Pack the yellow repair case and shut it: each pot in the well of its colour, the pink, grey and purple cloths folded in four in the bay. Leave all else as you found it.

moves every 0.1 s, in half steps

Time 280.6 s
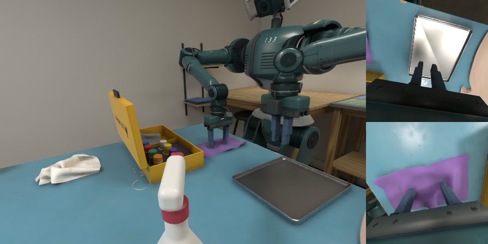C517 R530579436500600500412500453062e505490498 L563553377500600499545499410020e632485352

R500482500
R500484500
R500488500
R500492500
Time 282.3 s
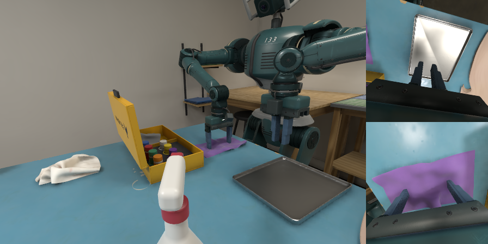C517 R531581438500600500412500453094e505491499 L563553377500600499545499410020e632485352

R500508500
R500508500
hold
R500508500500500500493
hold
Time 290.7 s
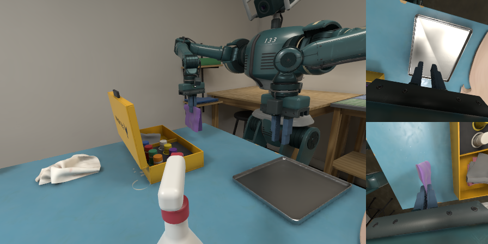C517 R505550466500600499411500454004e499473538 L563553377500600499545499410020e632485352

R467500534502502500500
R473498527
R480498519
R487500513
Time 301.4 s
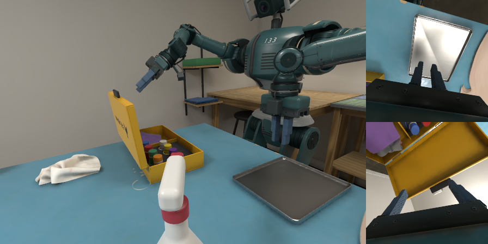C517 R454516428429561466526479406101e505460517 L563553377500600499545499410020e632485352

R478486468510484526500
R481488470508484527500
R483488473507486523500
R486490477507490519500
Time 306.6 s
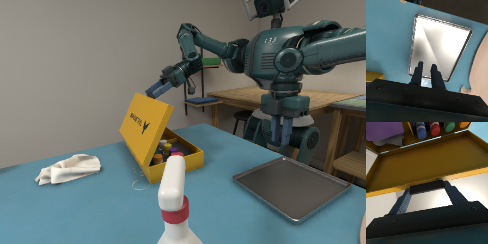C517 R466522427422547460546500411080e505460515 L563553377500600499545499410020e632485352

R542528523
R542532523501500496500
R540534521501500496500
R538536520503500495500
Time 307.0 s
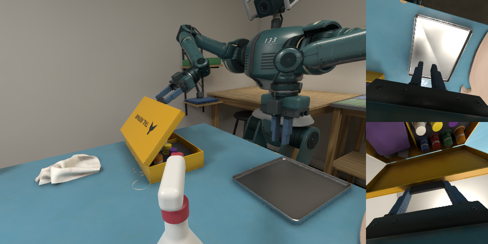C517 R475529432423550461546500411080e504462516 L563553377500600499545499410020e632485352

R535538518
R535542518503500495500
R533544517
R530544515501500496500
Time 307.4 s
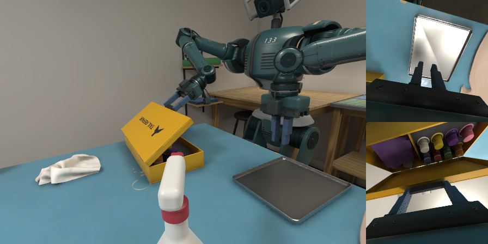C517 R482537435424552461546500411080e503465515 L563553377500600499545499410020e632485352

R528548514503500495500
R526548513
R521550511501500496500e497524486
R519552510501500496500
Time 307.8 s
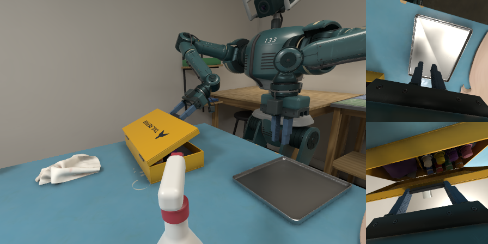C517 R488548438425554462546500411080e502471512 L563553377500600499545499410020e632485352

R516552508501500496500
R514552507501500496500
R512552506501500496500
R507550504501498496500
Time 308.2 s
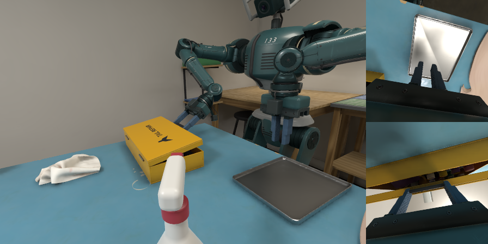C517 R491560440426556462546500411080e502478509 L563553377500600499545499410020e632485352

R505540503
R502532501501500496500
R502520500
R500510500
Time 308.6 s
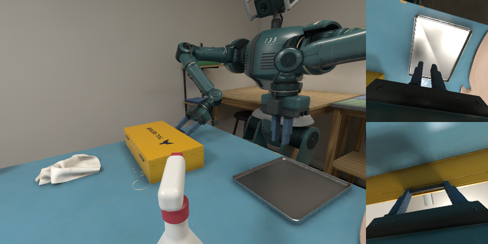C517 R491565440427557463545500411080e502483507 L563553377500600499545499410020e632485352

R500508500
hold
hold
R500504500500498498530 L500500500500500500540
R500502500 L500500500500500500540
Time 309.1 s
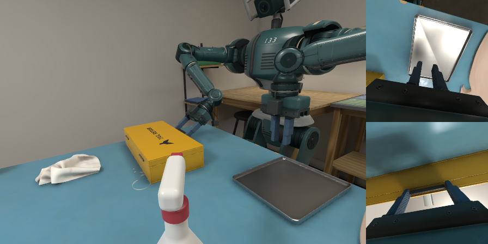C517 R491566440427557462546500411090e502483507 L563553377500600499545499410030e633485352

L498500500500500500540
R502494500 L500500500500500500540
R505492503 L500500500500500500540
R512490506 L500500500500500500540
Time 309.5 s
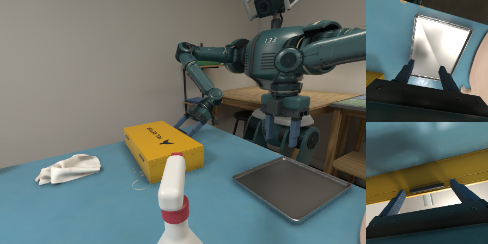C517 R492565440427557462546500411110e501483508 L563553377500600499545499410066e632485352

R521482511 L500500500500500500540
R531472519 L500500500500500500540
R535466529
R533462535501502498500
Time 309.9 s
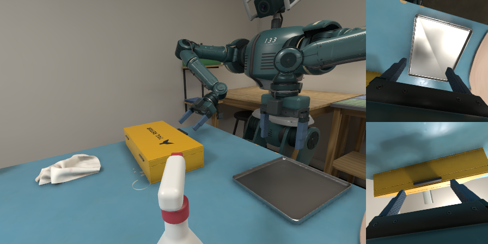C517 R499558445428558462546500411110e501479509 L563553377500600499545499410102e632485352

R523460546503502495500
R512462553506500492500
R504464559506500490500
R500462562506500488500
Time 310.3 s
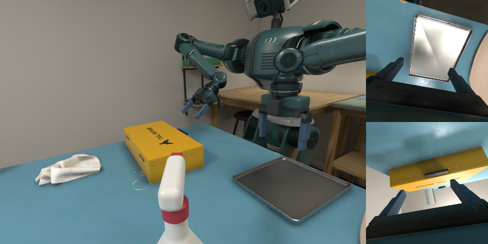C517 R501550457431563464546500411110e501470520 L563553377500600499545499410110e632485352

R499466558506500488500
R500470551506500490500
R500474543504500493500
R500478535505500495500
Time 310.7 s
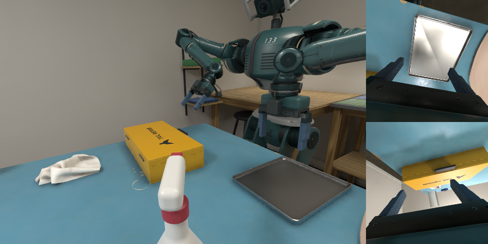C517 R501543467436569466546499411110e502463535 L563553377500600499545499410110e632485352

R500486525503500495500
R498492517
R500496508e499502515
Re499504504
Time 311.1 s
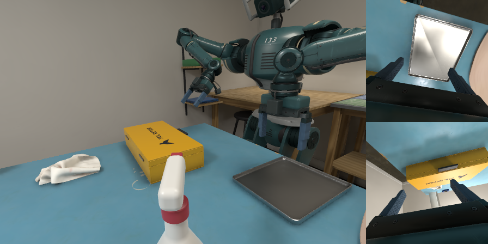C517 R502542470437570467546499411110e503461541 L563553377500600499545499410110e632485352

hold
hold
hold
hold
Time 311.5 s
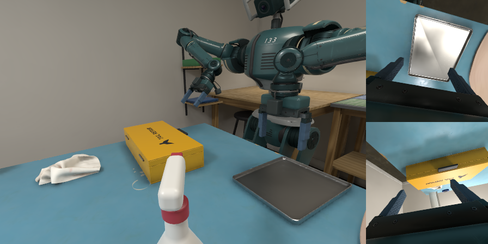C517 R502542470437570467546500411110e503461541 L563553377500600499545499410110e632485352

hold
hold
hold
hold
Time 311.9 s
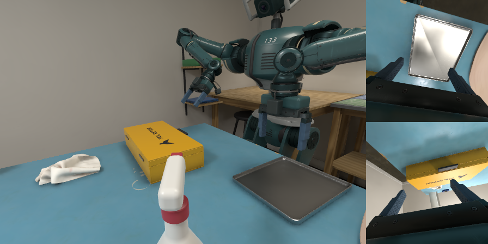C517 R501542470437570467546500411110e503461541 L563553377500600499545499410110e632485352

done
